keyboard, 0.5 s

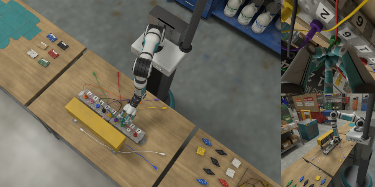R -21 1858 645, -45 68 -58, 65 -19 -73, 8, tips 0 -12 145, 9 -4 144, 6 9 143, -6 12 144, -11 -6 144. Base. Camera 1965, 5 90 42, 100 -6 0

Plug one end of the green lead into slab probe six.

> d1 f4 w1 x8 thumb 0 -2 1 index 2 -1 1 middle 2 3 2 ring -1 3 2 little -2 -1 1
